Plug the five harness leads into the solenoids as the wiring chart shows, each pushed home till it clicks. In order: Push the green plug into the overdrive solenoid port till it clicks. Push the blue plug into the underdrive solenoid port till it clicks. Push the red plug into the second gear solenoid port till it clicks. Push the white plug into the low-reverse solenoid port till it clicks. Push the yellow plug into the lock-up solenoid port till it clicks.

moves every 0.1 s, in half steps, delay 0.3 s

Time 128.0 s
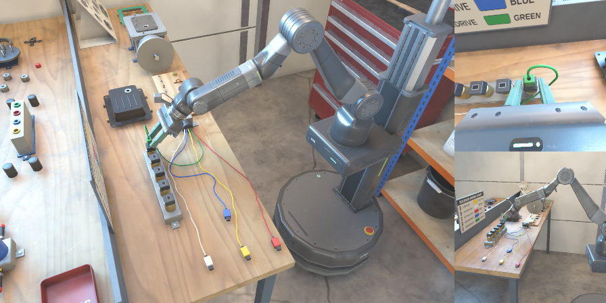C546 R439709463434571473462500593032e556619488

R518482506
R532466512498502499500
R542460511494510490500
R545468503489518480500
R547476490486522476500
R549482482486524473500
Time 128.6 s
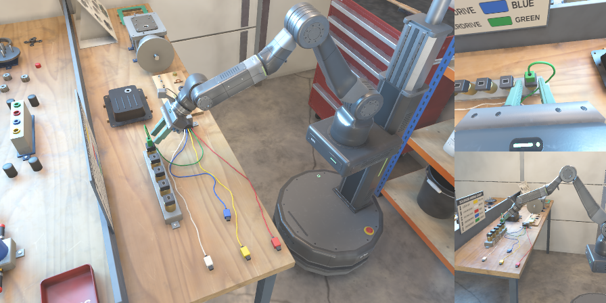C546 R443705464435571473464502593032e560616489

R549488475486524473500
R548494473486522473500
R547498467486522473500
R545500466486524473500
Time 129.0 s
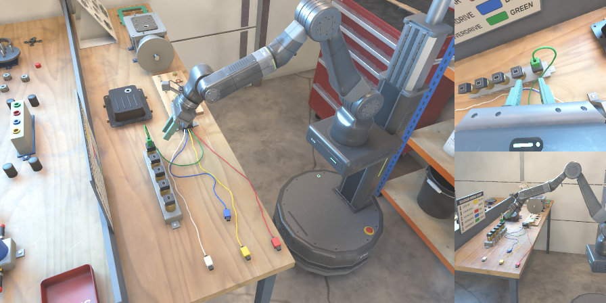C546 R454700462445580476482517597032e567610489

R543502465486524473500
R543502465486522473500
R545504466486522473500
R545504466486522473500
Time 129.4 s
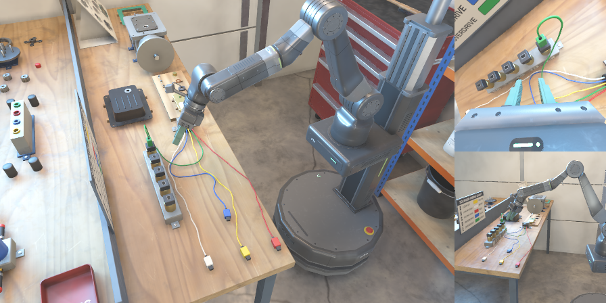C546 R463700455457587475504529596032e570609487

R544502463486522473500
R543502465486524473500
R543502465486524473500
R543502465486522473500
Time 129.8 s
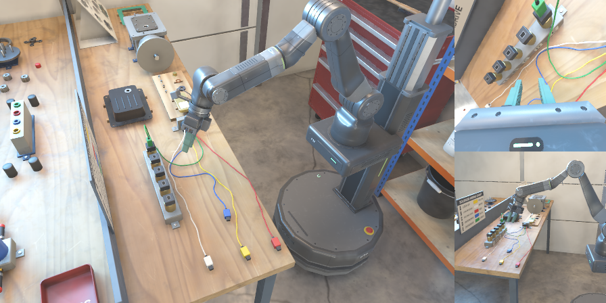C546 R473701447471591472527536589032e571608485

R543502465486522473500
R543504465484524472500
R543506465483524474500
R542506467485522475500
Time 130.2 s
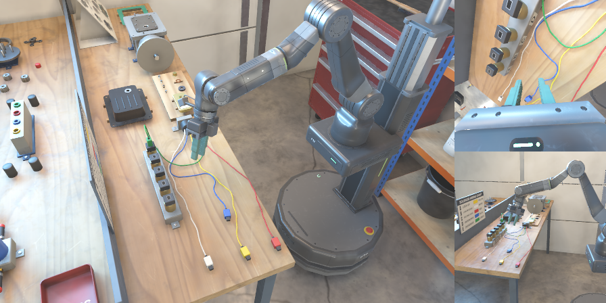C546 R482702439485593466550537578032e572608483

R542508464486522473500
R540512463486522473500
R538516462486522473500
R535518463486524473500
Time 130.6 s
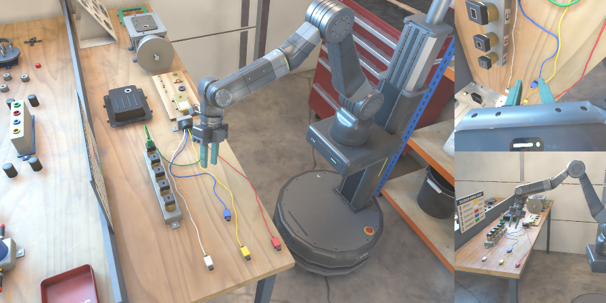C546 R491703431496590457570534563032e573608482

R532522465486524473500
R529528466486522473500
R522534466485522475500
R515538467485524475500
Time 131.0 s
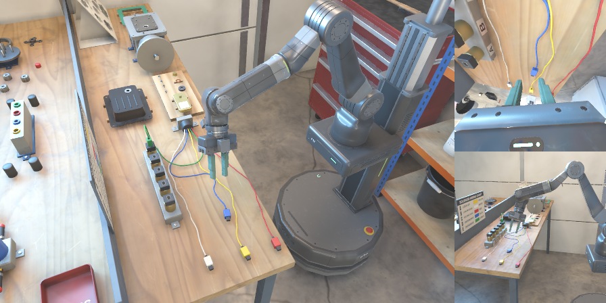C546 R499707422505585447586523546032e572609480

R510542471485524475500
R508540475486520476500
R506534478489514482500
R506528482493508492500
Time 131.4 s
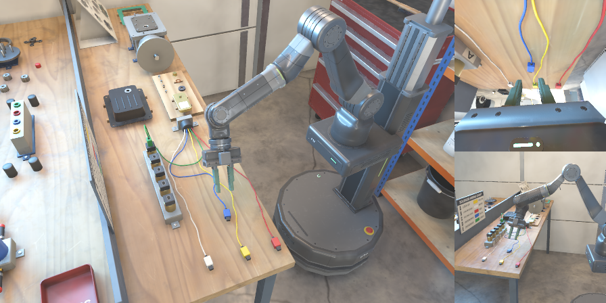C546 R503716415511576436596509528032e568613478

R503514490
R503504499500500500500
hold
R502498501
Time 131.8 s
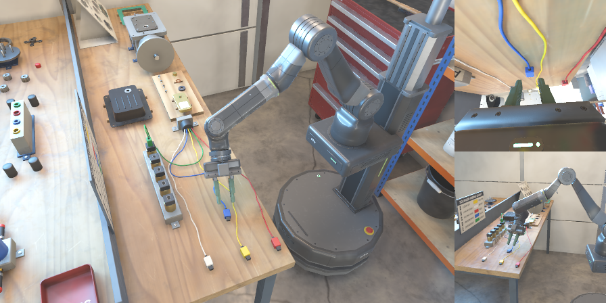C546 R504723410513571430598500518032e563618476

hold
R501506494
R504514486
R506520482
R506524482
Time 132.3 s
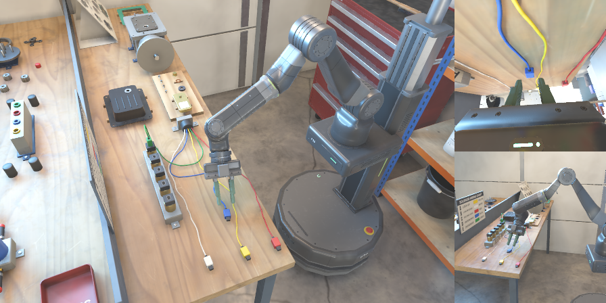C546 R504723410513571430598500518032e562619475

R505522484
R504514489
R502506497
hold
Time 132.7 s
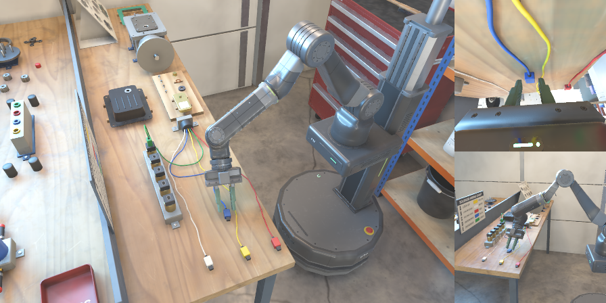C546 R505728406513571430598500518032e561621473

hold
R502498501500500500468
hold
hold
hold
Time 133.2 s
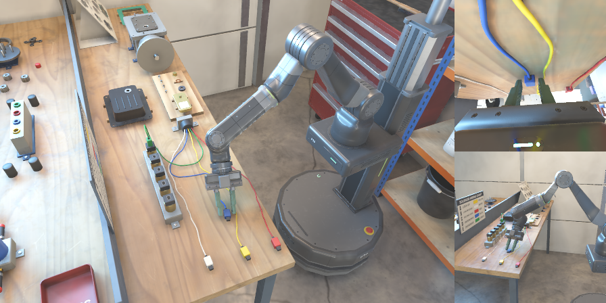C546 R505730405513571430598500518032e560622471

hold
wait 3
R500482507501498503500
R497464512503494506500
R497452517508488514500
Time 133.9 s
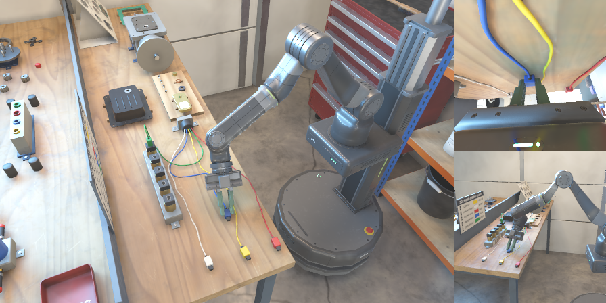C546 R505730405513571430598500518019e560622471

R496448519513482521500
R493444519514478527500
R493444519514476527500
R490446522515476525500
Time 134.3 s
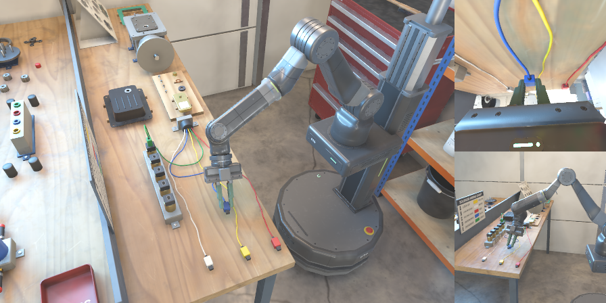C546 R504722408512575434597507525020e563619473

R484448523515478525500
R477454528513478526500
R473458531513476526500
R468464532514476527500
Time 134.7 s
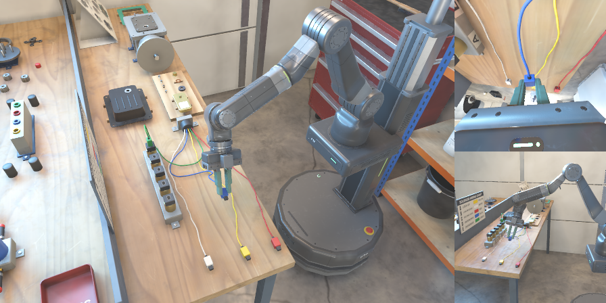C546 R502710412507583445588521543019e571612475

R466468531514478527500
R463474532514478527500
R460478532514478527500
R460482532514478527500
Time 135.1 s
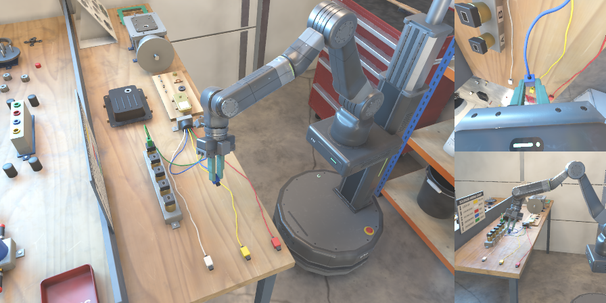C546 R495702419499589455573532561019e574609477

R460486532514478527500
R459488531514476527500
R459488531514476527500
R459490531514478527500
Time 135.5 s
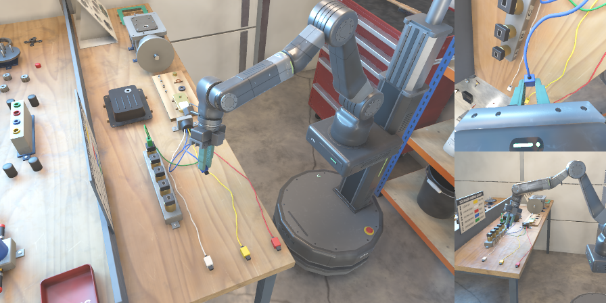C546 R486697426487592463554537575019e574609478

R459492531514478527500
R457494530514478527500
R460494530514478527500
R460494530514478527500
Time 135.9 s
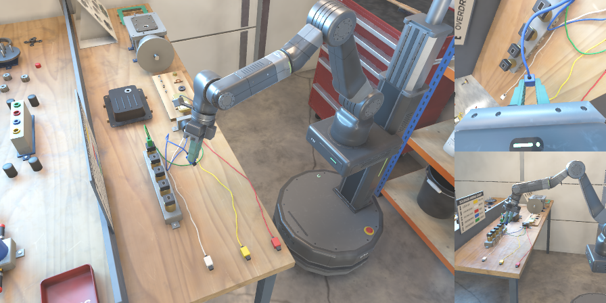C546 R477695432475592470532537587019e574609479

R460494530513478526500
R460496530513478526500
R460498530514476527500
R459504527514476527500
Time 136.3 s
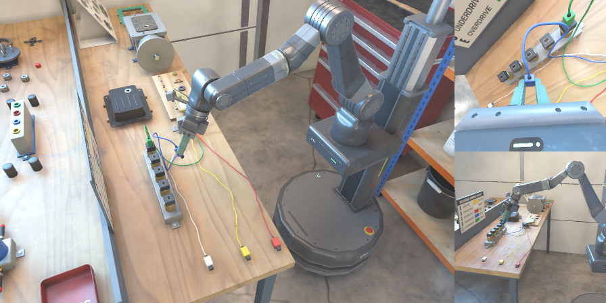C546 R467694439461589475509531595019e573609480

R457508526514478527500
R458512524514478527500
R459516518514478527500
R463526511513478526500
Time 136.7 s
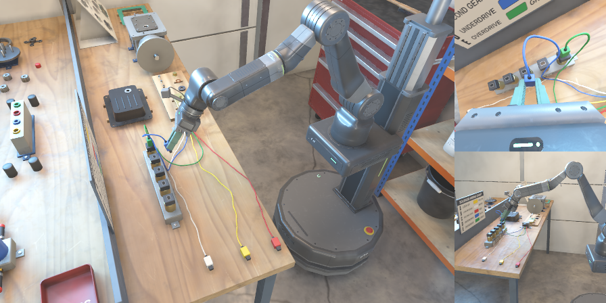C546 R458695445449582476486520597019e570610482

R468530507512480523500
R475528504509486517500
R483522502506492510500
R491512499
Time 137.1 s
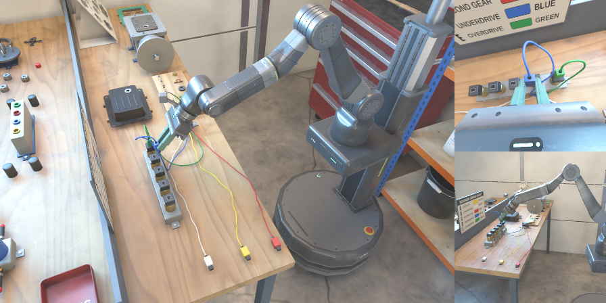C546 R449700448438574474468506594019e566613482

hold
hold
hold
R502502501
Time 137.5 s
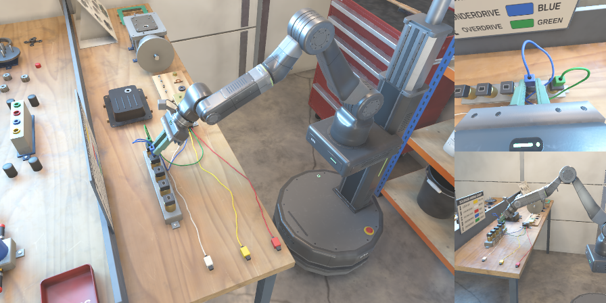C546 R445704448435571474462500593019e562616481

R501506503
R501508503
R503508502
R503512502
R502514501
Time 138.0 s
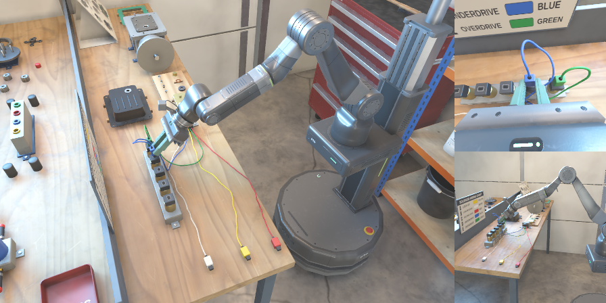C546 R445705449435571474462500593019e561617481

R503518502
R503524502
R502528501
R502532501
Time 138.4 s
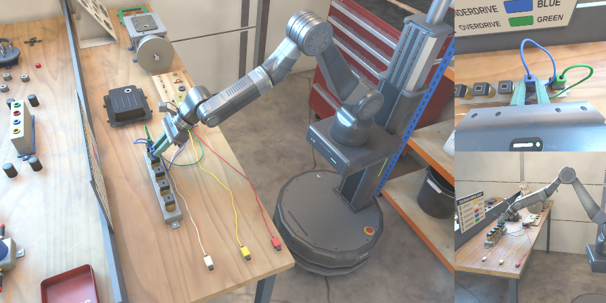C546 R445707449434570473462500593019e561617481

R502532501
hold
R502514501
R503504499
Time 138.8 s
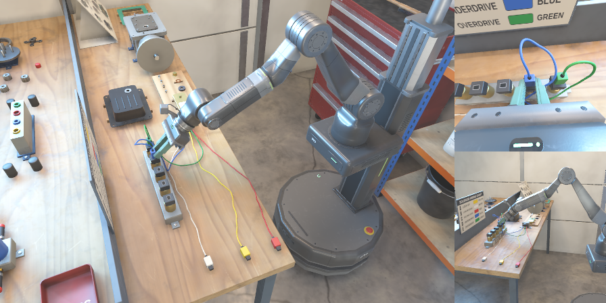C546 R445709449433569473462500593019e560618481

R503502499
hold
hold
R502502501501500498513
